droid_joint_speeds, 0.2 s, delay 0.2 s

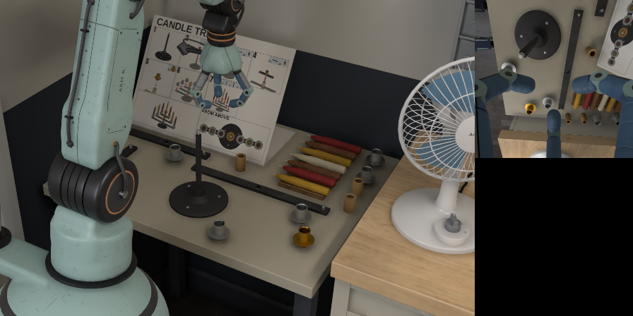R joints 2 2 110 1 59 22, 392 -9 242, -1 1 -100, 91 -41 -1, 47, tips 0 -32 132, 27 16 132, -27 16 132. Torso joints 222. Base. Camera -848 -716 1039, 74 39 -55, 48 -88 2

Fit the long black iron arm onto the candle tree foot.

[0.06, 0.09, 0.01, 0.04, -0.10, 0.65, 0.67, 0.000, 0.000, 0.000, 0.000, 0.000, 0.000, 0.000, 0.000, 0.000, 0.000, 0.000, 0.000, 0.00]
